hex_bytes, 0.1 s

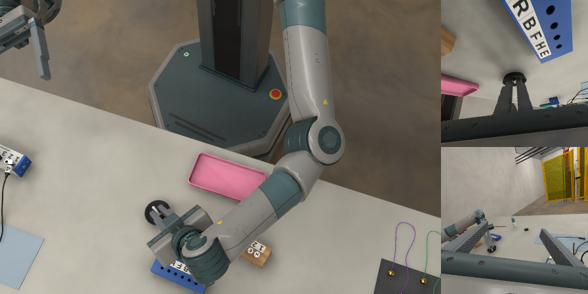R -434 873 540, 29 7 -96, -89 39 -24, 128. L -158 1078 333, -44 72 54, -77 0 -63, 11. Camera 1102, -2 91 42, 100 2 0

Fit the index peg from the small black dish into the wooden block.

8008008008008008000007C98017CA7F981B81BEFF
